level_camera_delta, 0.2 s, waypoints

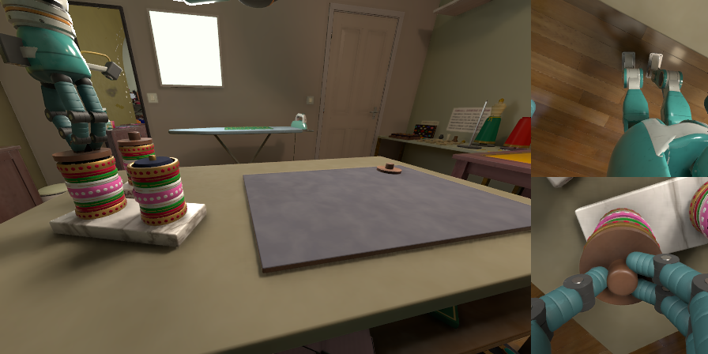R -304 45 293, -2 100 -2, 93 1 -37, 13, tips 0 -16 145, 12 13 145, -12 15 145. L -274 -109 -8, 0 100 0, 83 0 56, 126, tips 0 75 145, 12 -74 147, -12 -74 147. Base. Head -34 20. Camera 194, 0 34 94, 100 0 0

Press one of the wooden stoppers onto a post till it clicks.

R500501501500500499487t500503499i500498500m500498500 L499499501 B500500500 E501500
